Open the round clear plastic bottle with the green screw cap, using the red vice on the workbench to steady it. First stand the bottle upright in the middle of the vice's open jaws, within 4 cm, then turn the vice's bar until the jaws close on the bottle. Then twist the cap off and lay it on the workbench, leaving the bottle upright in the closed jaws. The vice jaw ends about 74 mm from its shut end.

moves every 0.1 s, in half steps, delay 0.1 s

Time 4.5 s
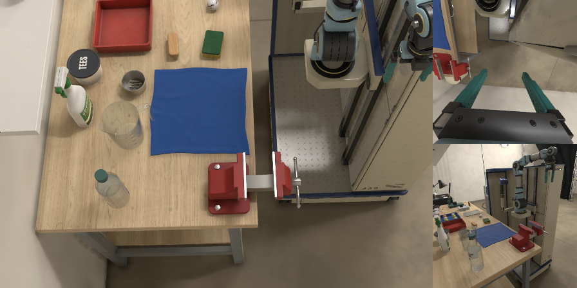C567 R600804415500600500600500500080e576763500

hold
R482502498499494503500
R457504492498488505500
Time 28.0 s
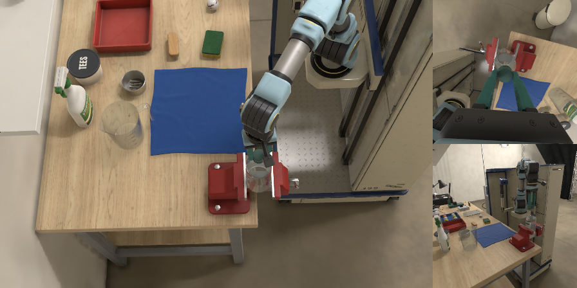C567 R507836379500600500402500483034e554767456

R501498502500426500500
R501498502500402500500
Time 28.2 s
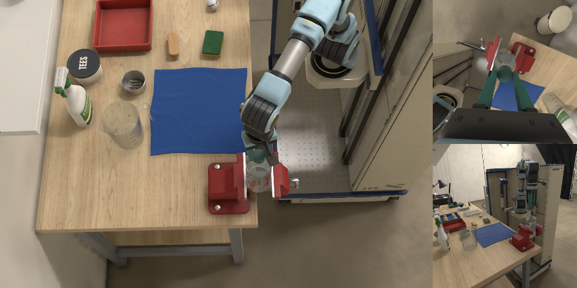C567 R507836379500600500408500460034e554767456

R501498502500392500500
R501498502500392500500
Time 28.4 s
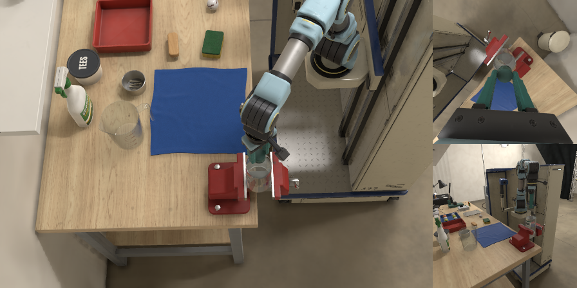C567 R506836379500600500431500427034e553767456

R501496502500392500500
R501496502500394500500
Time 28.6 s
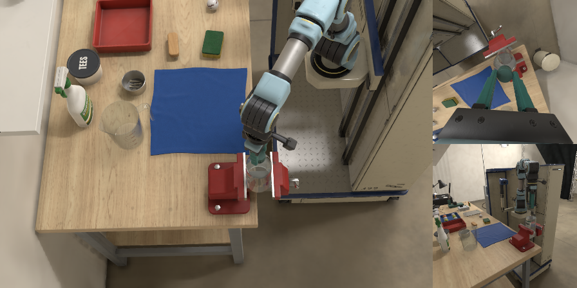C567 R506836379500600500465500406034e553767457

R501496502500394500500
R501496502500394500500e488500508
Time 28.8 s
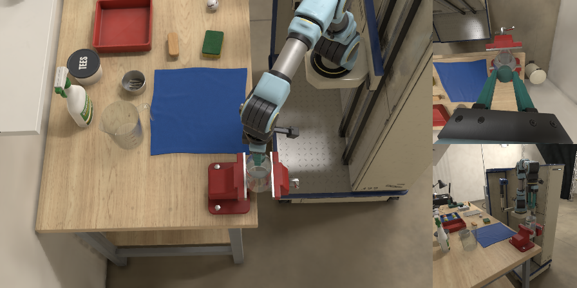C567 R506836379500600500504500400034e552767457

R501496502500394500500
R501496502500394500500
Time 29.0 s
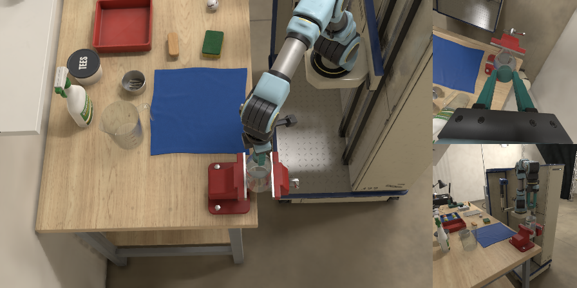C567 R506836379500600500542500409034e550767458

R501496502500394500500
R501496502500394500500
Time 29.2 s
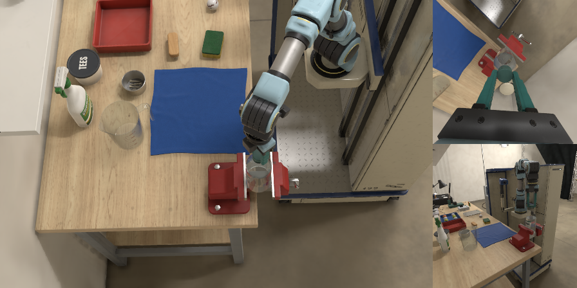C567 R507836379500600500573500432034e550767458

R501496502500394500500
R501496502500394500500
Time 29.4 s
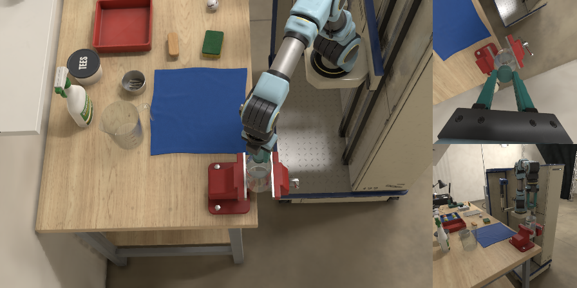C567 R507836379500600500594500466034e549767459

R501496502500394500500
R501496502500394500500
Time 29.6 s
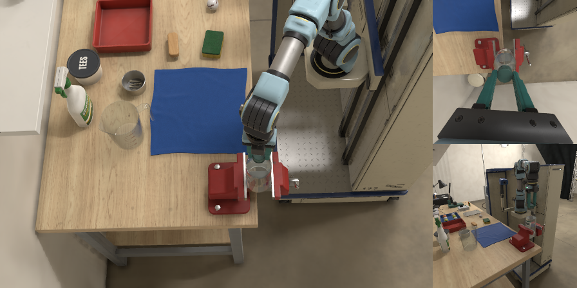C567 R507836379500600500600500504034e548767459

R501496502500392500500
R501496502500392500500
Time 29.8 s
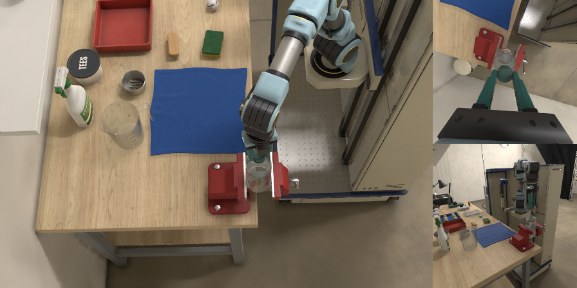C567 R507836379500600500590500543034e547768460

R501496502500394500500e484504508
R499496503500394500500
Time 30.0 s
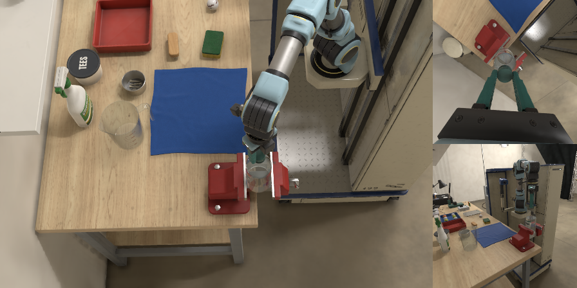C567 R507836379500600500567500574034e546768460

R499496503500394500500
R499496503500394500500
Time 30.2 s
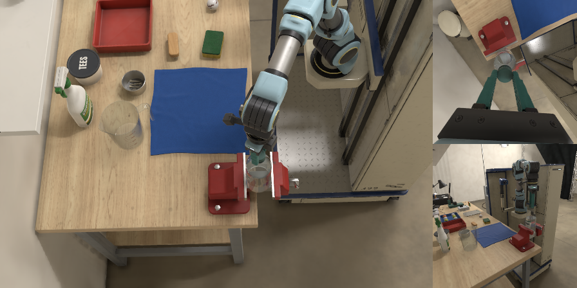C567 R507836379500600499533501594034e544768461

R499496503500394500500
R499496503500394500500
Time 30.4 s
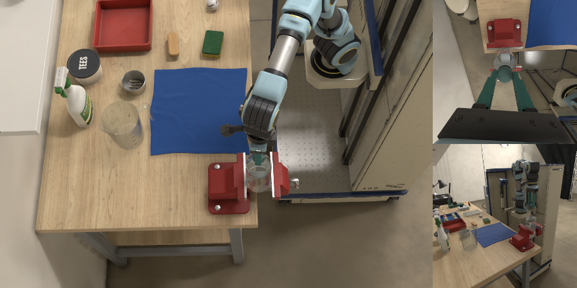C567 R507836379500600499494501600034e543768462

R499496503500394500500
R500498500501402502500
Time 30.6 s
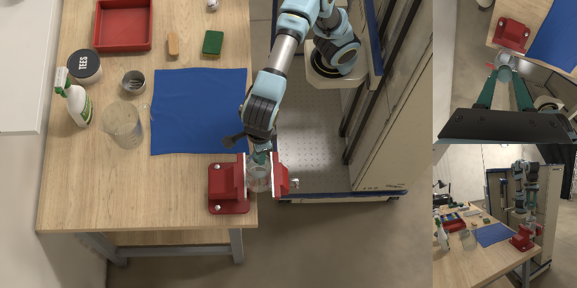C567 R507835379500600499456501590034e542769462

R500500500501438502500
hold
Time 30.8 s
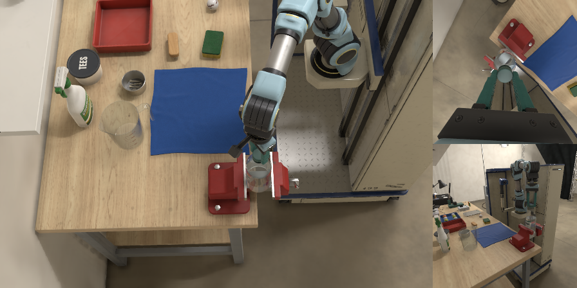C567 R507835379500600500435500576034e541769463

R501498502500496500500
hold
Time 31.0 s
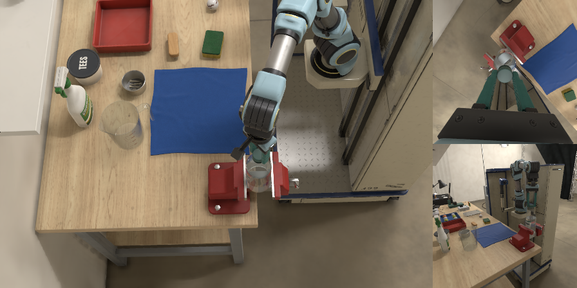C567 R507835379500600500433500574034e541769463

hold
R500480500
R496462501
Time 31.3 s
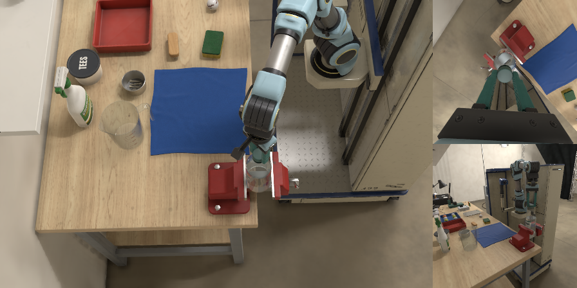C567 R507835379500600500433500574034e541769463

R472456504500502500500
R443464507499504498500
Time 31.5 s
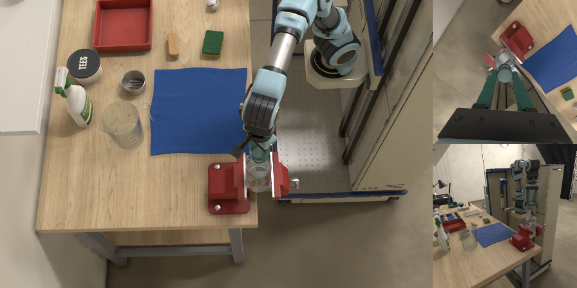C567 R506830379499600500433500575034e540769462

R418484507499508498500
R403504508500512500500
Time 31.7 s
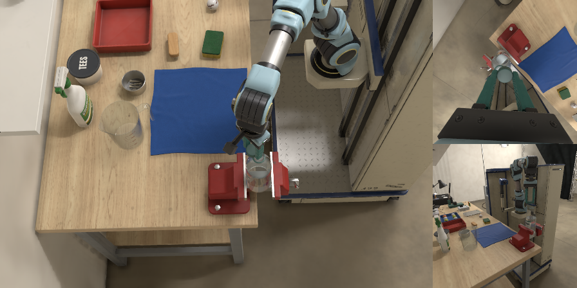C567 R498827380500600499435501576034e535771461

R398518510502514499500
R400522509501516502500
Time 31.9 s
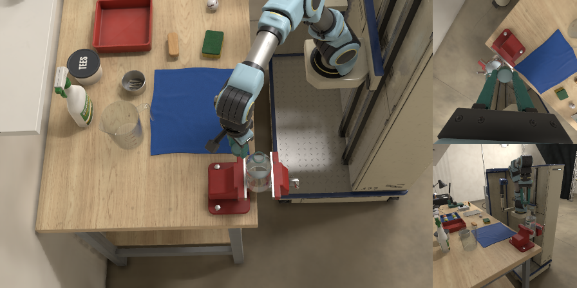C567 R487828381500600500439501579034e529775459

R401532509501516502500
R406542509500516500500
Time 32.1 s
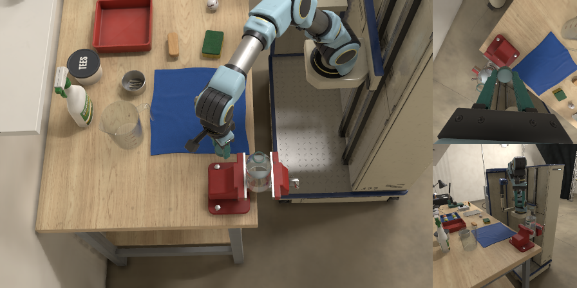C567 R477831382500600500444500583034e523779457

R414554509500516500500
R422564508499516503500
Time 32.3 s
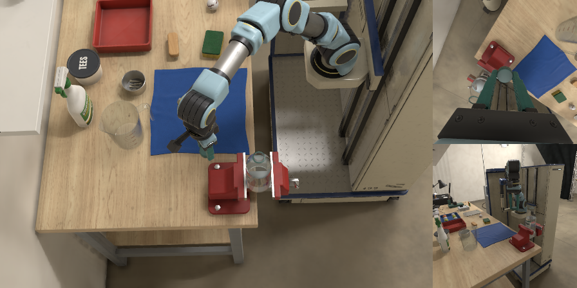C567 R467836383501600500449500586034e518783455

R434576504499514503500
R443586505500514500500
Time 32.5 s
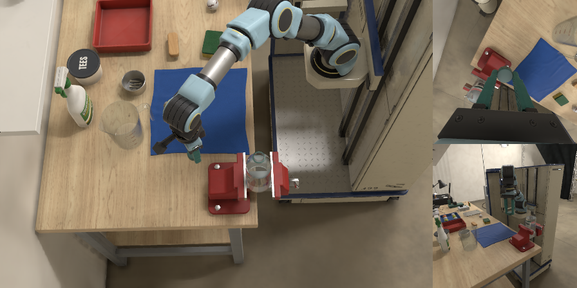C567 R460842383500600500452500588034e515785454

R455592505500516500500
R466596505500516500500e467528503
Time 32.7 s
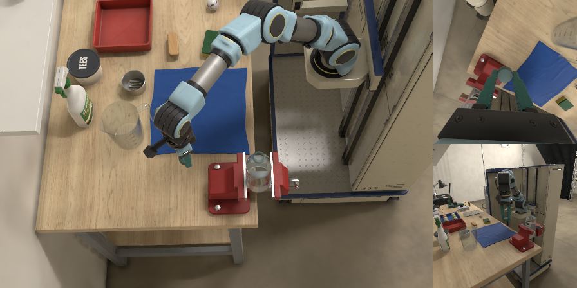C567 R453854384501600500458500591034e509790453

R478598503501514502500
R485600501499514503500
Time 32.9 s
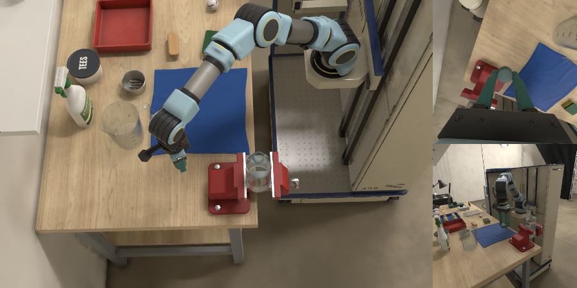C567 R449865384501600500464500593034e506793453

R492600501498512501500
R494602502500508500500
